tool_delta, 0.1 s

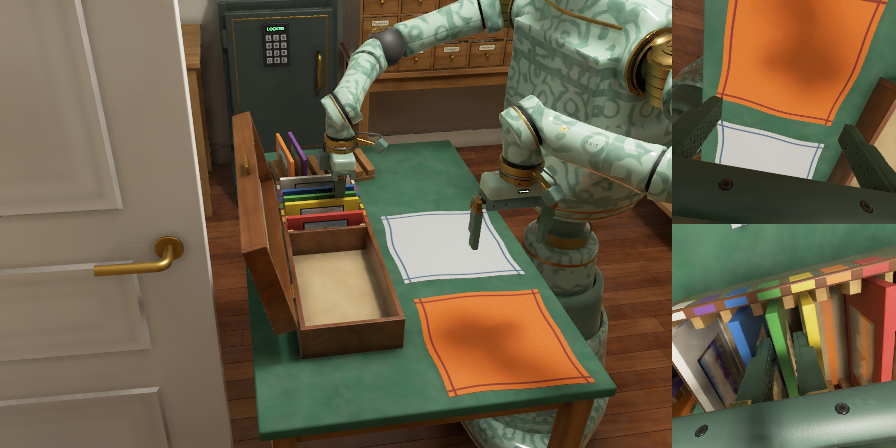R 9 756 1247, -3 100 -1, 16 0 -99, 19. L 295 639 924, 0 100 1, -99 1 -17, 110. Base. Camera 1657, 0 55 83, 100 0 0

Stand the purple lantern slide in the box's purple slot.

R500500491500500500500 L500500500 B500500500
